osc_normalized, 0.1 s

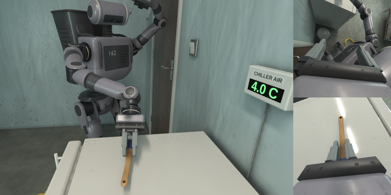R 678 -491 50, 46 -60 -65, -79 -61 0, 20. L 269 69 515, 19 -54 -82, -70 -66 28, 94. Camera 992 -841 405, -55 76 -34, 81 59 2

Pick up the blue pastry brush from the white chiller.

[-0.027, 0.071, 0.106, 0.000, 0.000, 0.106, 1.00, 0.000, 0.000, 0.000, 0.000, 0.000, 0.000, -1.00]
